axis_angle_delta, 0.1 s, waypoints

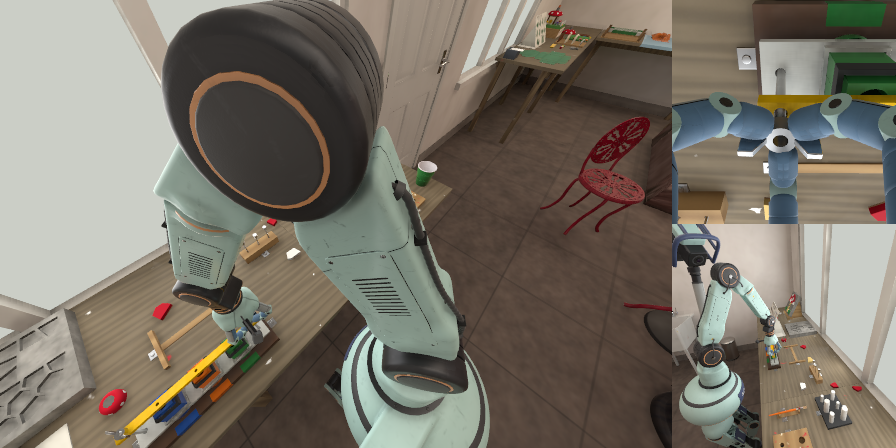R 301 188 122, 1 0 -100, 50 87 0, 13, tips 0 -15 132, 11 5 132, -14 7 132. Base. Camera 24 155 725, 44 -45 -78, -72 -70 0

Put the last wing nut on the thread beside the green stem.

position: 0.0 0.0 -0.3; rotation: 0.82 0.58 -0.01 0.5; gripper: 0.0; thumb: 0.0 0.4 -0.2; index: -0.6 -0.3 -0.4; middle: 0.6 -0.4 -0.4
base: 0.0 0.0 0.0
